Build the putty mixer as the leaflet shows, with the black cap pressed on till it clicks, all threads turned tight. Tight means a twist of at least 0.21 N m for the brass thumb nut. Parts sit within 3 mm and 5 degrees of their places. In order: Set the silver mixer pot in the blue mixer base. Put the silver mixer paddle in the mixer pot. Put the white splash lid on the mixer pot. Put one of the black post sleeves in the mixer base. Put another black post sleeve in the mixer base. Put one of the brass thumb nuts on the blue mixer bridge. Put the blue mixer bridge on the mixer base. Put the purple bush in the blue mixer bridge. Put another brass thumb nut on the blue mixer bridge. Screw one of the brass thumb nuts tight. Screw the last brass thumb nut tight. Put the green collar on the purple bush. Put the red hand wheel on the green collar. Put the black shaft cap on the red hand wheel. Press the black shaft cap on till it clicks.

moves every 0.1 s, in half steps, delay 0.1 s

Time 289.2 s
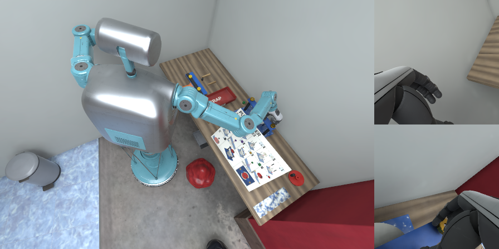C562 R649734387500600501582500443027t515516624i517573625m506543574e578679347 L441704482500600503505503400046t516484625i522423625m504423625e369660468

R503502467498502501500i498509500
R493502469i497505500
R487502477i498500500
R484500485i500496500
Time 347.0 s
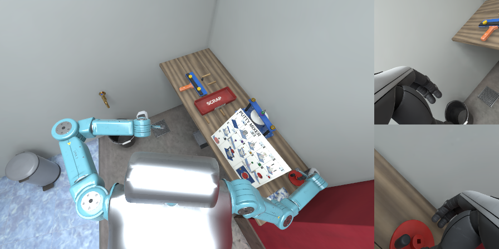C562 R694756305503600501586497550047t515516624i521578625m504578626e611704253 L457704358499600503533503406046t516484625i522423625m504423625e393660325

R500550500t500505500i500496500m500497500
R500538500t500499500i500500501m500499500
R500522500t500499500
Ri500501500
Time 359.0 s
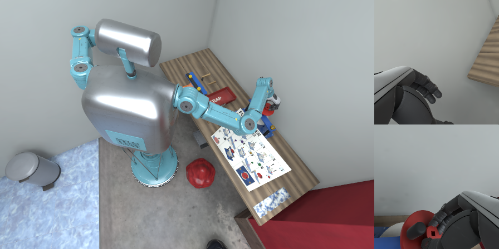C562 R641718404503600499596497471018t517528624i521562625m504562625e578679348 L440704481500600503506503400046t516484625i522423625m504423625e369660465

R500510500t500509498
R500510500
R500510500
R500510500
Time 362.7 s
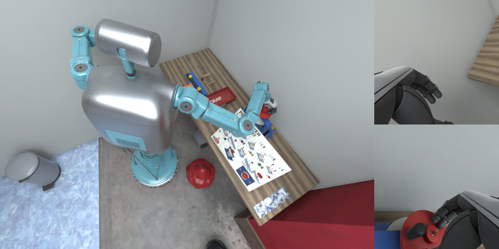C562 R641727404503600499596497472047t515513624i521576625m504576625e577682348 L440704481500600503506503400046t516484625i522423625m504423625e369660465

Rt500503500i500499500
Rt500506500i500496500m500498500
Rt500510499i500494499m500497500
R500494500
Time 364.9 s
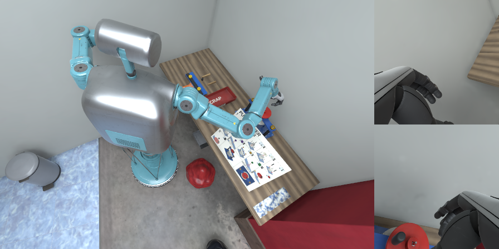C562 R641709404502600500600498497058t515500626i518596627m505549600e577681345 L440704481500600503506503400046t516484625i522423625m504423625e369660465

hold
Rm501500496
Rm500500498
R500500500500498500500t500507502i499498501
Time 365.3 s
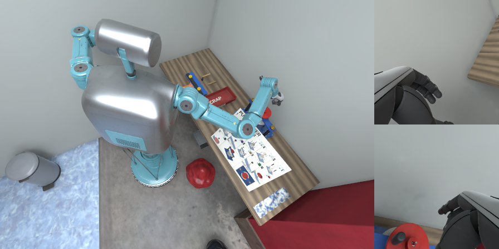C562 R641709404502600500600497497071t515489623i516605624m506544575e577681345 L440704481500600503506503400046t516484625i522423625m504423625e369660465

R494502508500492500500t500513502i499492502
R486502520500484500500t500516501i500489501
R476504534500474500500t500512500i500487501
R470506542500468500500t500509500i500489500
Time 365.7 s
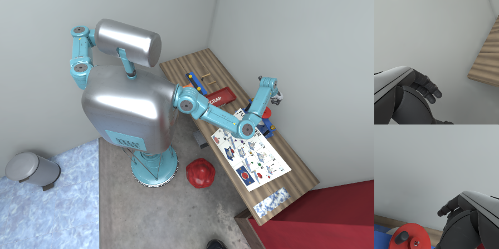C562 R639710406502600500600498503056t515500625i515598626m506544574e577681344 L440704481500600503506503400046t516484625i522423625m504423625e369660465

R464508550501464502500t500511500i500489500e502496499
R459510554501462502500t500514500i500489500e503494501
R453516559500462500500i500489500e503494503
R448522563500462500500t500508500i500489500
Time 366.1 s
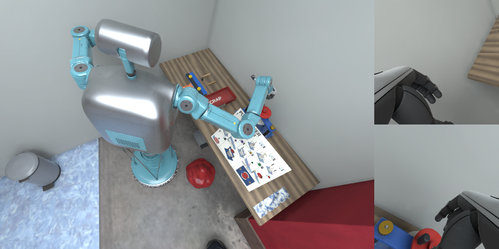C562 R632711415502600500596498527035t515513625i515583626m506544574e577681344 L440704481500600503506503400046t516484625i522423625m504423625e369660465

R439530568501464502500t500501500i500497500
R434536572503468501500t500498500i500498500
R429544571503474501500t500498500i500498500
R429548569500482500500t500504499i500494499m500500499
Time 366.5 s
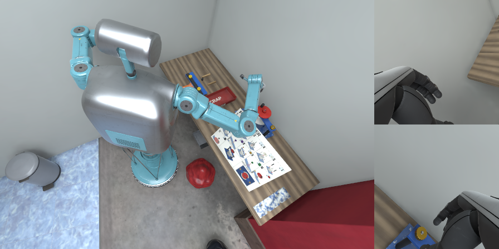C562 R620717429502600501586498551026t515519625i515576626m506544574e578680347 L440704481500600503506503400046t516484625i522423625m504423625e369660465

R428548567500488500500t500502500i500498500m501500500
R428548567t500503500i500497500
R428544567t500505499i500494499m500500499
R427542572t500501500i499500500m499500501
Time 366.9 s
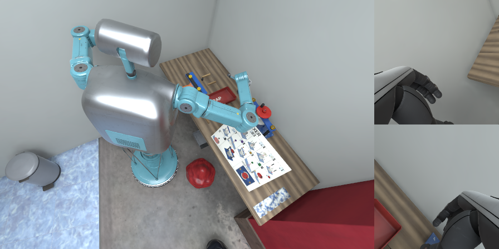C562 R605727443502600500581498559022t515520624i515572626m507543574e580677355 L440704481500600503506503400046t516484625i522423625m504423625e369660465

R425536577501502502500i500502500
R426532579500506500500m500500501
R426528579500508500500
R426526579500510500500
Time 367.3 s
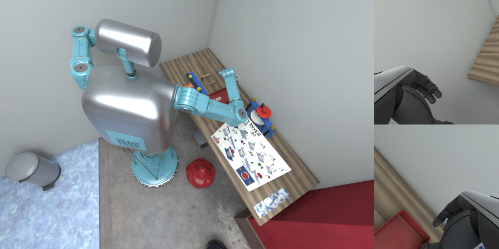C562 R590735459501600501582499557021t515522624i515572625m506543574e574693371 L440704481500600503506503400046t516484625i522423625m504423625e369660465

R426524579500512500500
R426522580502512499500
R426522580502512499500
R426524580500512500500
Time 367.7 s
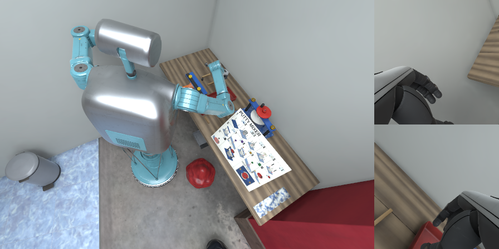C562 R575740475501600500586499550021t515522624i515572625m506543574e563703390 L440704481500600503506503400046t516484625i522423625m504423625e369660465

R427528578500512500500
R429532577502512499500
R434540573502512499500
R438544566500510500500
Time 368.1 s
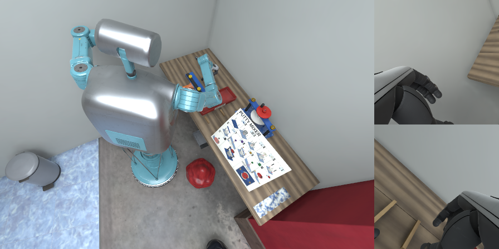C562 R560745492501600500591499542021t515522624i515572625m506543574e548705408 L440704481500600503506503400046t516484625i522423625m504423625e369660465

R452544550500506500500
R469540534
R486528515
hold
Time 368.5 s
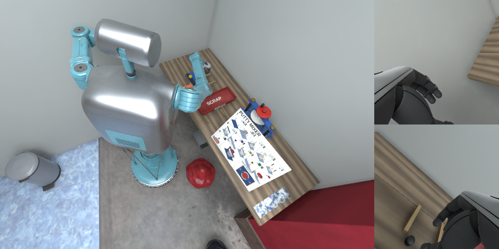C562 R549754503502600500593499538021t515522624i515572625m506543574e534703420 L439704481500600503506503400046t516484625i522423625m504423625e369660465

hold
R500500500
hold
R501508502t500502500i500499500
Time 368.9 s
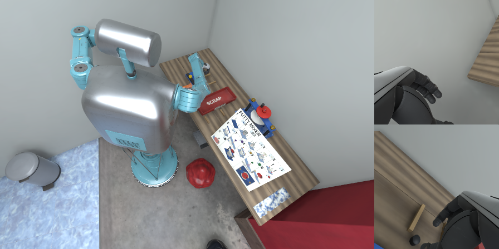C562 R549756503502600500593498538021t515522624i515572625m506543574e533703420 L440704481500600503506503400046t516484625i522423625m504423625e369660465

R503524503t500506499i500495499m500500498
R503540503t500502500i500499500m500500499
R503550501t500499500m500500501
R500552500502500499500m500500501
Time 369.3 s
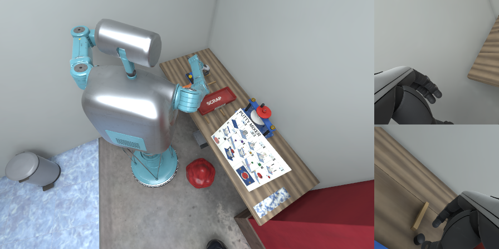C562 R549761504502600500593498538017t515525624i515570625m506543573e532702421 L440704481500600503506503400046t516484625i522423625m504423625e369660465

R500544500
R500530500
R500514500
hold
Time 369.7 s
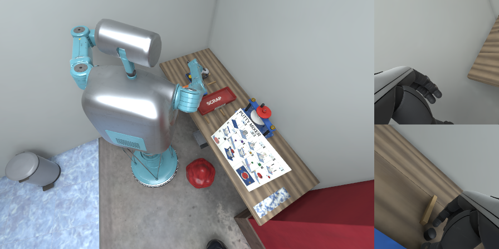C562 R549769504502600501593498538020t515523624i515571625m506543574e528702423 L440704481500600503506503400046t516484625i522423625m504423625e369660465

hold
hold
Rt500505500i500495500
hold
Rt500505500
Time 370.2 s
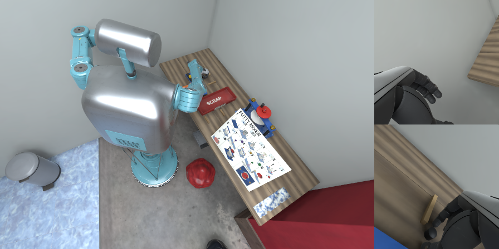C562 R549770504502600501593498538017t515524624i516569625m506543574e528702422 L440704481500600503506503400046t516484625i522423625m504423625e369660465

Rt500504500i500495500
Rt500504500i500495500
Rt500504500i500495500
Rt500504500i500495500
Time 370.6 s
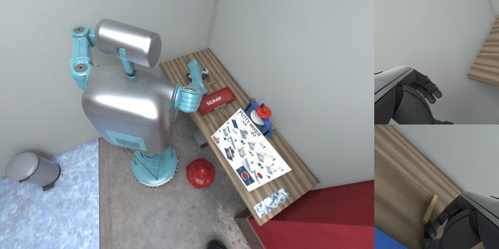C562 R549770504502600501593498538009t515530624i516563626m506543574e528702422 L440704481500600503506503400046t516484625i522423625m504423625e369660465

Rt500504500i500495500
Rt500500499i500499500
Rt500504498i500495498m500500499
Rt501509497i502491496m500500497
